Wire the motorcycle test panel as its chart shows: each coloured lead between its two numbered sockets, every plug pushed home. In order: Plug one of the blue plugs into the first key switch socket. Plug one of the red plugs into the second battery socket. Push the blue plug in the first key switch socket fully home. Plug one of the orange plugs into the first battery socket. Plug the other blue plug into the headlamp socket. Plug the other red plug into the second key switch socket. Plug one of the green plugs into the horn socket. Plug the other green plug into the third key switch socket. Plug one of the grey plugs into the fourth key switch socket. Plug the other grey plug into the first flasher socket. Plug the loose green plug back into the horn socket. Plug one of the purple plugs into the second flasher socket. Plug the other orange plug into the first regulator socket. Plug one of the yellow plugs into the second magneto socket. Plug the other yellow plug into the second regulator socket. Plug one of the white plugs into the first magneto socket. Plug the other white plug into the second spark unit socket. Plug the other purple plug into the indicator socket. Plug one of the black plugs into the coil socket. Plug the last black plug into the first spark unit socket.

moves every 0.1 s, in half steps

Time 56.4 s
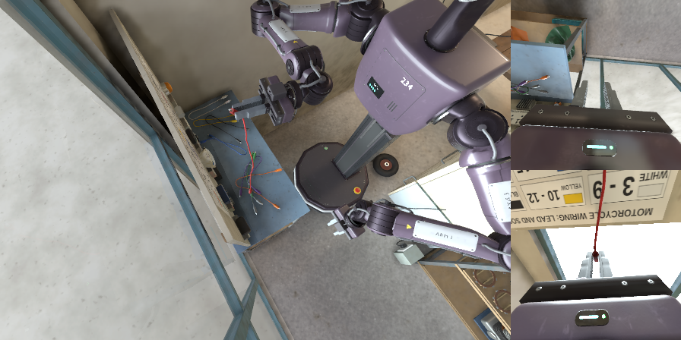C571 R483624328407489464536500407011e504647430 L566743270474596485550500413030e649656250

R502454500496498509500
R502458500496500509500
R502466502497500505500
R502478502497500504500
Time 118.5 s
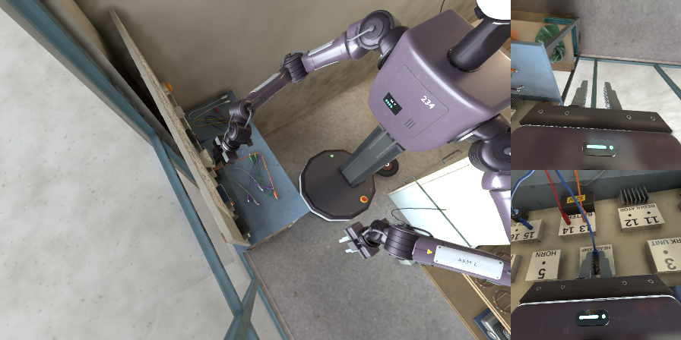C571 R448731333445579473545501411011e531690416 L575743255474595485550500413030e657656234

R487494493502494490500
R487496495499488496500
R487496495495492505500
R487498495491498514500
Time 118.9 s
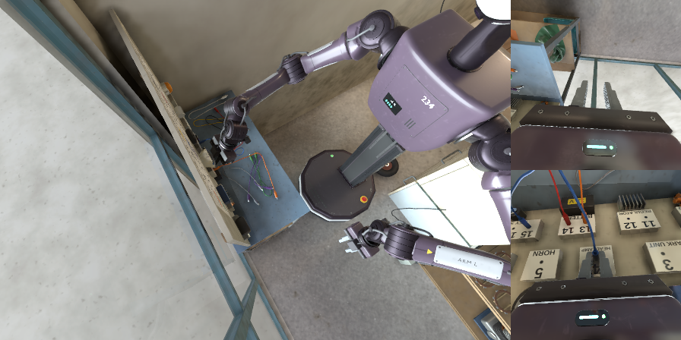C571 R448731333448580471550501414011e530689414 L575743255474595485550500413030e658656234

hold
hold
hold
R496496499
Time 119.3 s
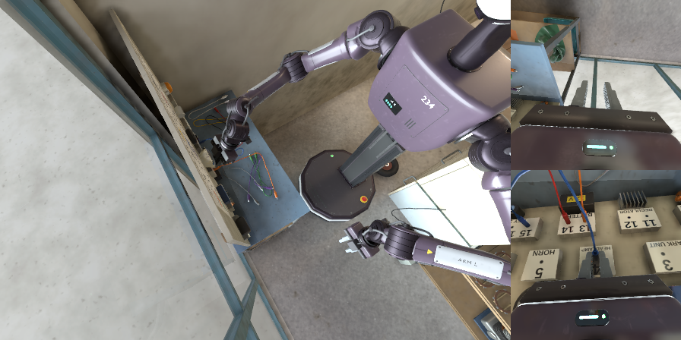C571 R448731333447579470550501414011e530690416 L575743255474596485550500413030e658656234

R505496503
R507496504
hold
R505496503
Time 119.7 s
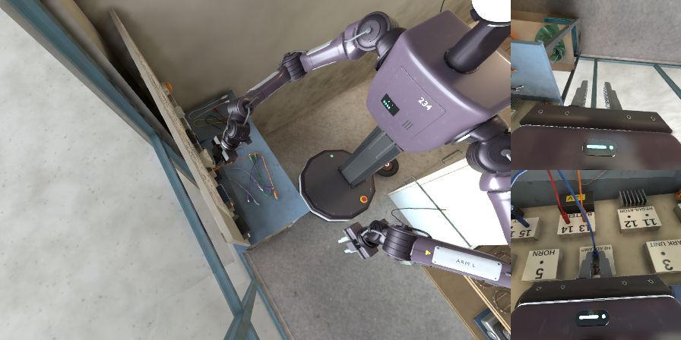C571 R448731333446578469550500413011e531691419 L574743254474596485550500413030e658656234

hold
R505496503500500502513
hold
hold
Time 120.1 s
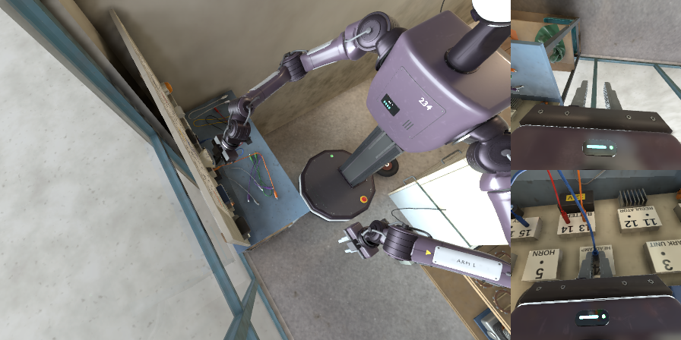C571 R448731333445577469550500413018e532691419 L575743254474596485550500413030e658656234

hold
hold
hold
R502498502
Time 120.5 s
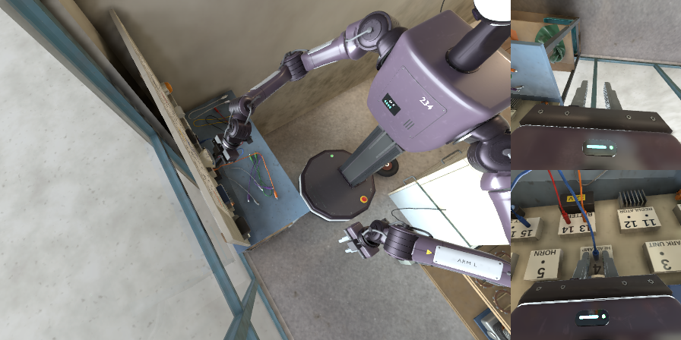C571 R449730333445577469550501413024e532691419 L575743254474596485550500413030e658656234

R514486509e498496508
R533472521500500500506e504498521
R556462534e516504534
R576464546e526508544
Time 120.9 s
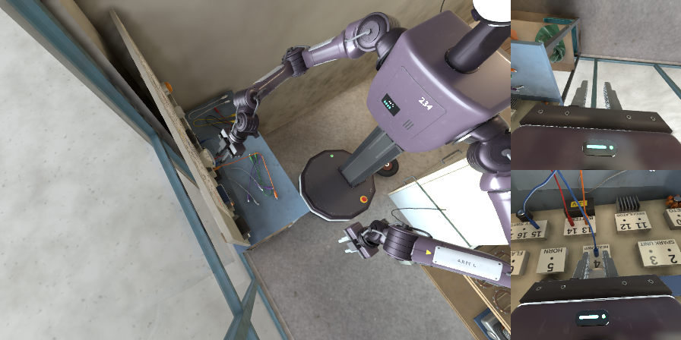C571 R458724338445577469550501413026e534691425 L575743254474596485550500413030e658656234

R587478552e532508553
R589494553
R578500546
R563500539
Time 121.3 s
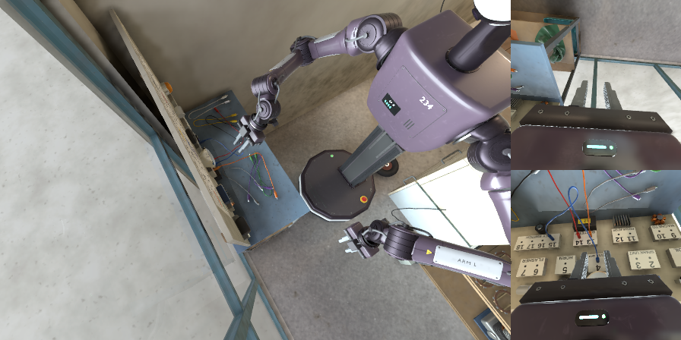C571 R476723349445577469550501413030e542692438 L575743255474596485550500413030e658656234

R547500528
R531502519
R516500509
hold
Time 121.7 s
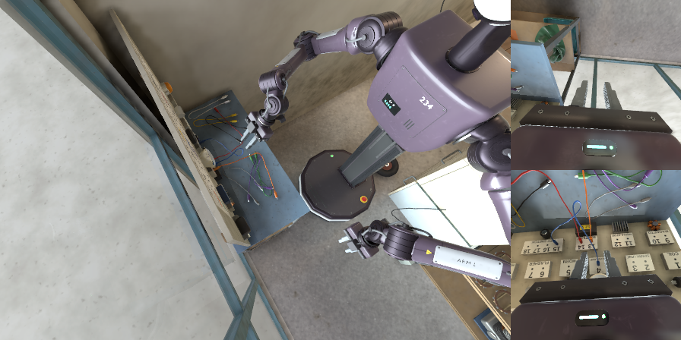C571 R481723352445577469550501413030e545691443 L575743254474596485550500413030e658656234

hold
hold
R500500502
R495506505498504498500
R483516513499512494500e490496498
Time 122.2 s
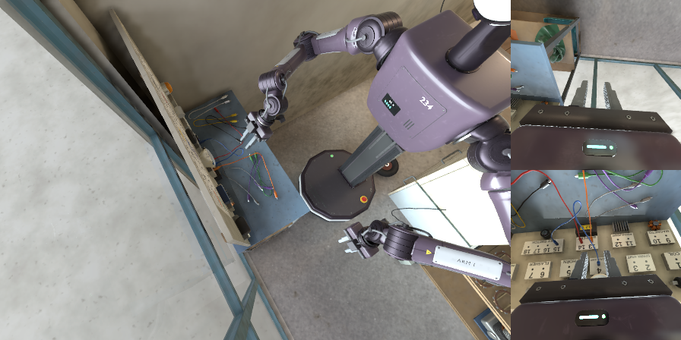C571 R481723352445578469549500413030e545691443 L575743254474596485550500413030e658656234

R471528521500518492500e487494493
R459540530498526489500e487494491
R449552541498534487500e484494489
R440558553498540487500e480492488
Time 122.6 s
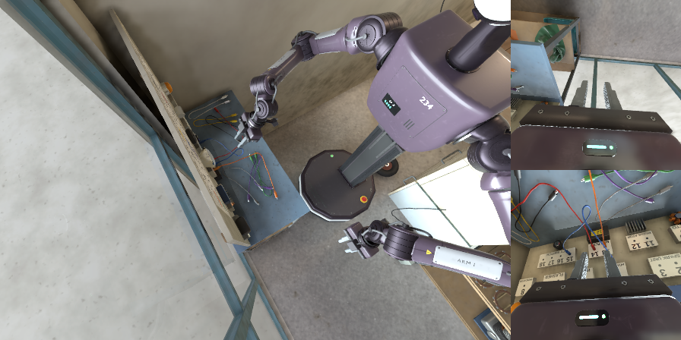C571 R471732359447582479531496405030e542689442 L575743254474596485550500413030e658656234

R437562567500546488500e480490488
R437564579500550488500e478488485
R435564591502554490500e477486485
R436562605503558495500e477486485
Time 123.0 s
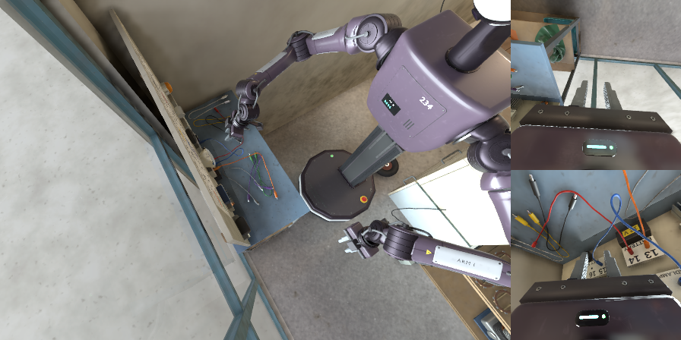C571 R457747375450587499493495400030e538687439 L575743255474596485550500413030e658656234

R442556615505558497500e478484487
R449548618506556499500e478484487
R455536620507554504500e480484488
R464526617507550506500e482486488
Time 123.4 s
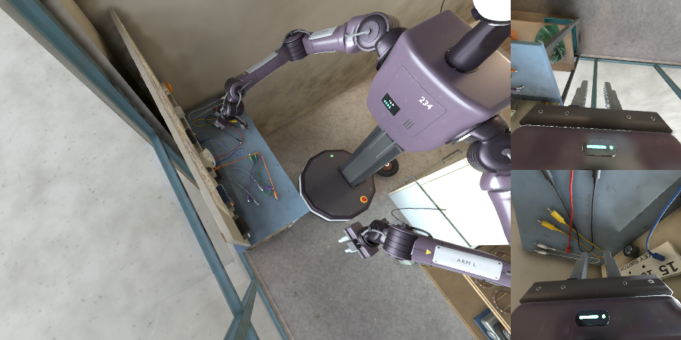C571 R445758401456587523452499412030e533683437 L575743255474596485550500413030e658656234

R471516611507544507500e484486489
R481510596507538507500e486488491
R488504577507530506500e488492489
R493500556505522505500e492494490
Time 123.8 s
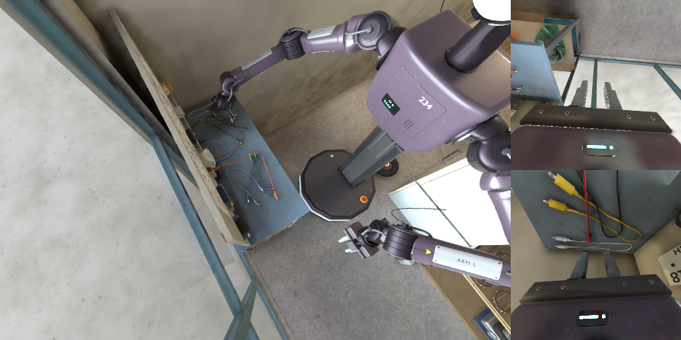C571 R439762422462583540428500430030e531680436 L575743255474596485550500413030e658656234

R497498534503512505500e493496493
R501498515502504502500
hold
hold
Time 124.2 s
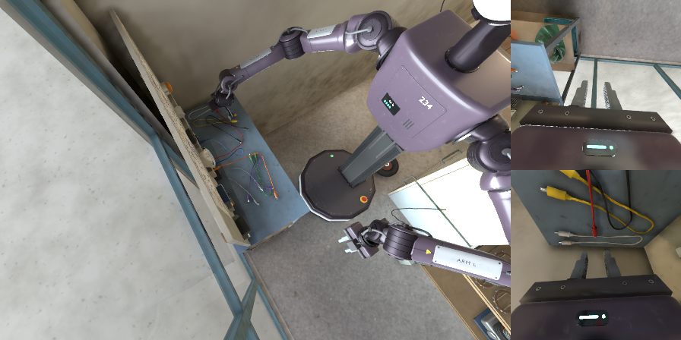C571 R439762427462582543424500434030e530680436 L575743255474596485550500413030e658656234

hold
hold
R503496496
hold
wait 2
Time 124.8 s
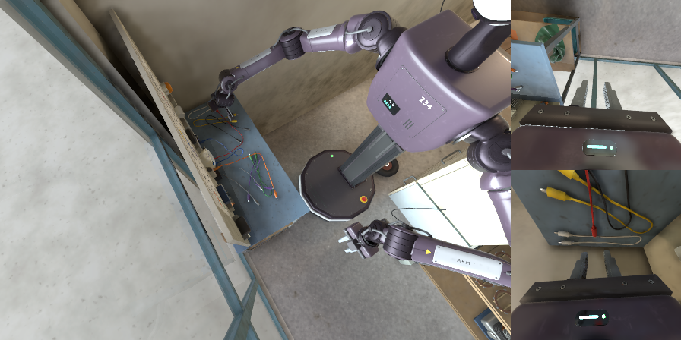C571 R439762427462582543425500434030e530680436 L575743255474596485550500413030e658656234

R499526504
R494554511
R491568513
R491566513
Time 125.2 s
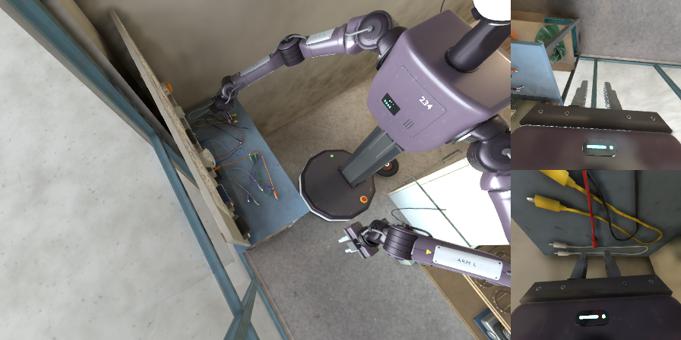C571 R437774429463582543424500435030e529682430 L575743255474596485550500413030e658656234

R496552507
R501534504
R504516501
hold
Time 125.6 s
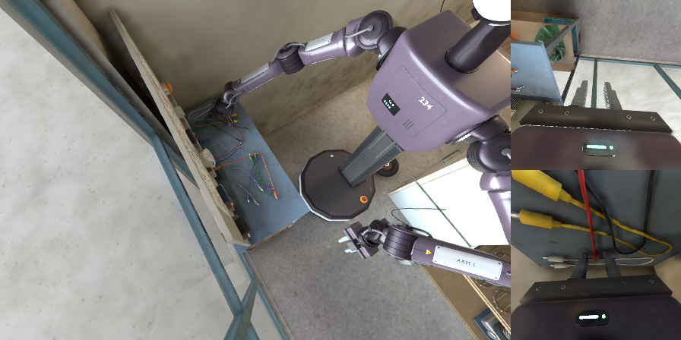C571 R436780429462582543425500434030e529685423 L575743255474596485550500413030e658656234

R502498500500500500470
hold
hold
hold
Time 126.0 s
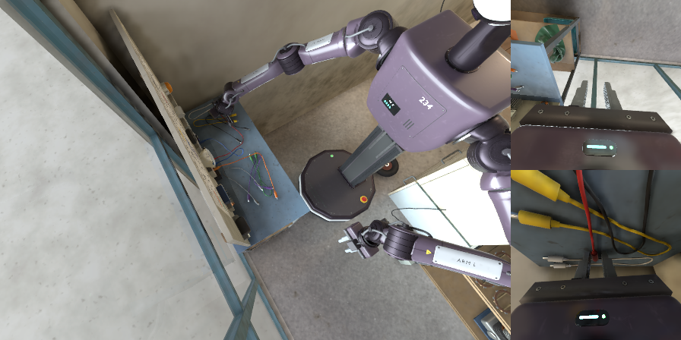C571 R436780429462582543425500434013e528685423 L575743255474596485550500413030e658656234

hold
hold
hold
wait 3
R504500503
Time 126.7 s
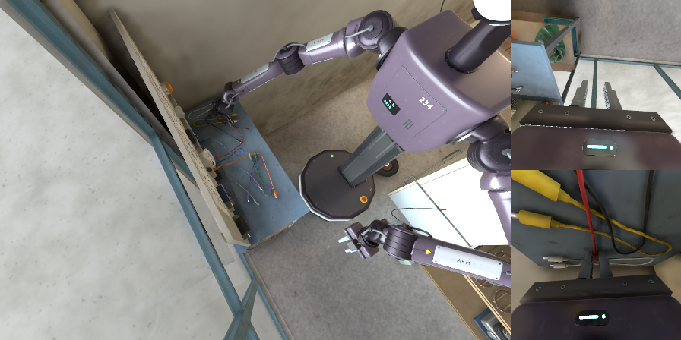C571 R436780429463582543425500434011e528685423 L575743255474596485550500413030e658656234

hold
hold
hold
R517482487
R531460469500498498500
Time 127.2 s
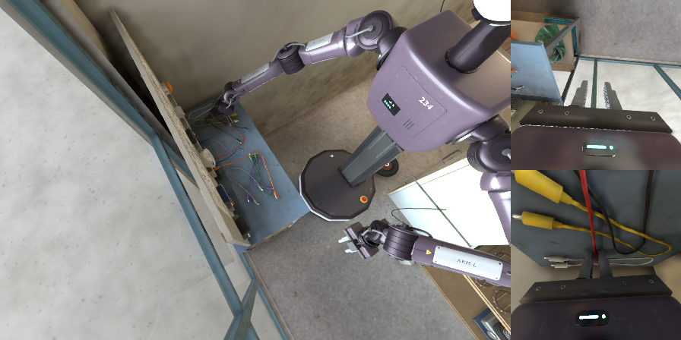C571 R437779428463582543425500434011e529685425 L575743254474596485550500413030e658656234

R537430460505486497500
R535408456507470495500e509468565
R528394463510454492500
R519388469515444489500
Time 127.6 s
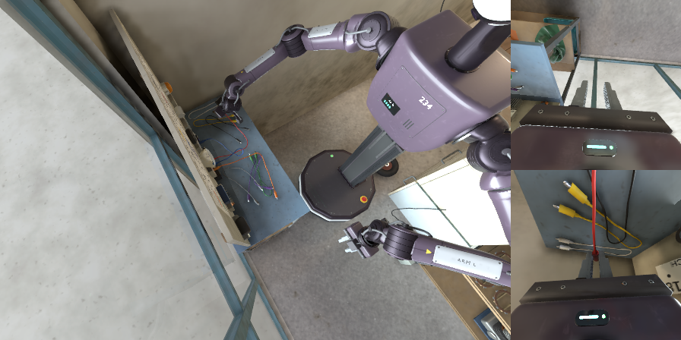C571 R444761419456581538441506420011e532679441 L575743255474596485550500413030e658656234

R514390470517438489500
R511396467516436491500
R505412464517436495500
R501434457519438498500
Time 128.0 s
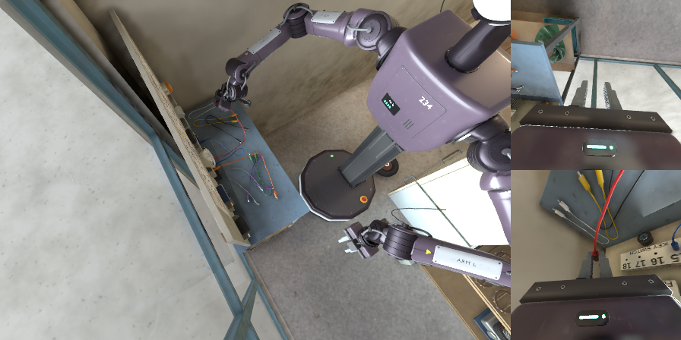C571 R446739412446580525485520403011e534667451 L575743255474596485550500413030e658656234

R491474445518438500500
R479512432518436502500
R468548424516440503500
R463574423513446505500e480530459
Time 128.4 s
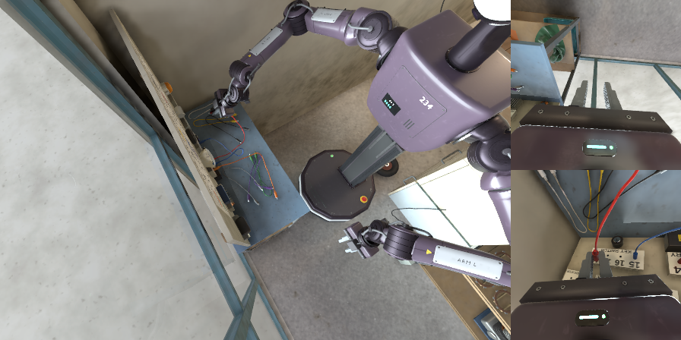C571 R442739400438578511525532409011e533667450 L575743255474596485550500413030e658656234

R456576434509460506500
R451562449505476505500
R462544466
R474524478500498502500
